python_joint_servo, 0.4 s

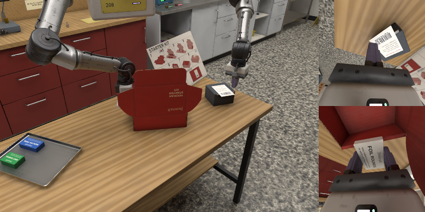R joints 65 22 -118 113 52 -68 28, 308 -60 112, 0 -1 -100, 97 -23 0, 54. L joints 44 77 -85 104 68 -55 -17, 353 473 139, 0 0 -100, -78 -63 0, 0. Torso joints 529. Base. Camera 1335 -242 740, -80 26 -53, 31 95 0
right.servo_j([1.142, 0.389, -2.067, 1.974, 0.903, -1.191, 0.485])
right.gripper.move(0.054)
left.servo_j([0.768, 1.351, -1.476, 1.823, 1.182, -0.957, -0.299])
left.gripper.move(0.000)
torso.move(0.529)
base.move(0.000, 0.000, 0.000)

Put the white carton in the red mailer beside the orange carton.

right.servo_j([1.094, 0.147, -2.023, 1.711, 0.988, -1.181, 0.407])
right.gripper.move(0.044)
left.servo_j([0.767, 1.351, -1.477, 1.826, 1.182, -0.957, -0.297])
torso.move(0.528)
